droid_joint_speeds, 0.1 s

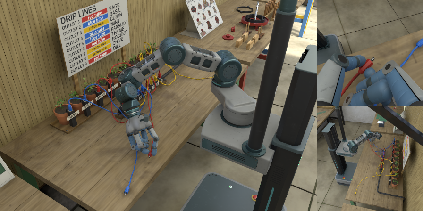R joints 40 -84 61 71 -62 44 66, 313 339 45, -59 31 -75, 77 49 -41, 4, tips 0 -25 160, -17 0 123, 0 -2 146, 23 0 94. Torso joints 550. Base. Camera -217 1057 916, 45 -68 -58, -84 -54 -1

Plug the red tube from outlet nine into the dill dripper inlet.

[0.00, 0.00, -0.05, 0.02, -0.03, 0.01, 0.04, 1.00, 0.000, 0.000, 0.000, 0.000, 0.000, 0.000, 0.000, 0.000, 0.000, 0.000, 0.000, 0.000, 0.000, 0.000, 0.000, 0.00]
